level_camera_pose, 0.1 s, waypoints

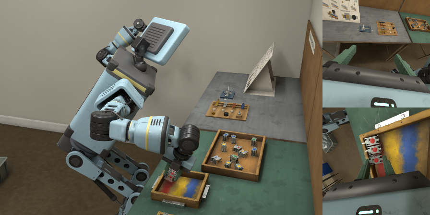R 30 737 1115, -29 91 31, 88 38 -29, 35. L 3 489 2208, 71 56 -43, -53 1 -85, 110. Base. Camera 791, 0 38 92, 100 1 0
R508684529471591531588538471035 L501622802571556457447501415110 B500500500

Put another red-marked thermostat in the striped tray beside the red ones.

R507687530472590532588538471025 B500501500
